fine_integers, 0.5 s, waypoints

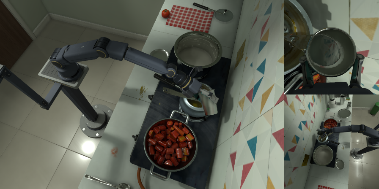R 883 9 296, 86 -11 -49, 48 -15 87, 64. Camera 767 -422 1093, -20 41 -89, 94 35 -6
88268,919,29589,17309,13949,8930,6447

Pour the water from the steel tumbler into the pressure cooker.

88456,1426,29434,15442,15041,8116,5493
